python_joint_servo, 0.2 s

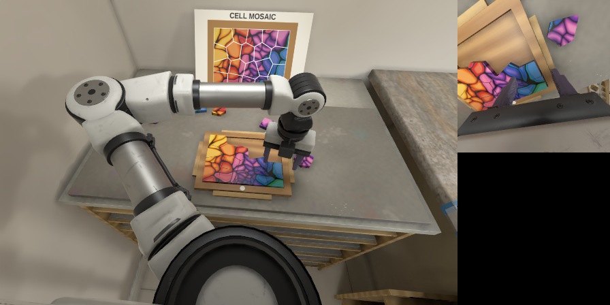R joints -49 99 84 132 80 88 -70, 578 -107 76, 0 0 -100, -21 -98 0, 70. Torso joints 624. Base. Head 5 53. Camera 244 7 547, 60 5 -80, 9 -100 0
arm.servo_j([-0.860, 1.728, 1.471, 2.301, 1.389, 1.537, -1.230])
arm.gripper.move(0.070)
torso.move(0.624)
base.move(0.000, 0.000, 0.000)
head.move(0.091, 0.927)

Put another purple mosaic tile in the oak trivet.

arm.servo_j([-0.754, 1.747, 1.486, 2.213, 1.381, 1.531, -1.517])
head.move(0.089, 0.925)
